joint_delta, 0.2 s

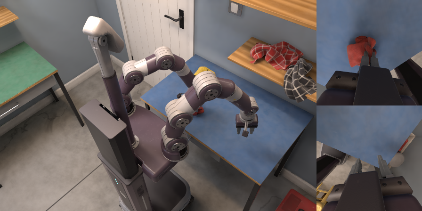R joints 31 9 22 110 8 33 -77, 378 -363 952, 14 1 -99, 63 -78 8, 50. L joints -31 34 28 92 -6 21 -23, 419 -20 810, 9 -1 -100, -86 -50 -7, 8. Torso joints 662. Base. Camera -384 -659 2066, 41 51 -76, 70 -71 -9

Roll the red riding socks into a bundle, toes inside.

L488518510490459484510496 B500500500
